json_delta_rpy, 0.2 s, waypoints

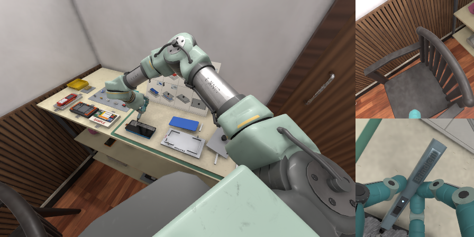R 649 -188 93, 36 -43 -83, -82 -57 -5, 9, tips 0 -19 146, 6 7 143, -6 7 143. L 353 490 335, 79 20 -58, 35 -92 16, 142, tips 0 82 147, 71 -41 147, -71 -41 147. Base. Head -33 47. Camera 93 -43 577, 57 -38 -73, -55 -83 0

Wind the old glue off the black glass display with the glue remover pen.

{"right": {"position": {"x": 8.7, "y": 5.7, "z": 0.2}, "rotation": {"roll": -0.4, "pitch": 0.1, "yaw": -0.2}, "grip": 0.00, "thumb": {"thumb_x": 0.0, "thumb_y": 13.7, "thumb_z": -6.2}, "index": {"index_x": -7.6, "index_y": -8.1, "index_z": -5.4}, "middle": {"middle_x": 8.0, "middle_y": -8.1, "middle_z": -6.0}}, "left": {"position": {"x": 0.0, "y": -0.5, "z": 0.2}, "rotation": {"roll": 0.0, "pitch": -0.1, "yaw": 0.0}}, "base": {"forward": 0.3, "left": -0.1, "turn_left": 0.0}, "head": {"pan": 0.5, "tilt": -0.2}}
